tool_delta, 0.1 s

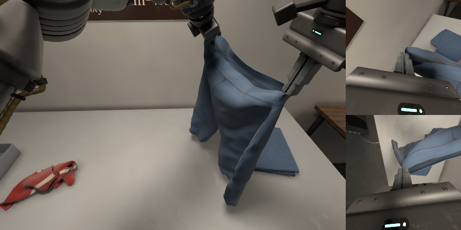R 235 179 278, -1 100 9, -24 -9 97, 2. L 126 182 599, 38 66 65, 42 51 -75, 2. Base. Head 0 42. Camera 706, 0 67 74, 100 0 0

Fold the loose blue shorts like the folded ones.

R500500500500500500498 L500500499500500500499 B500500500
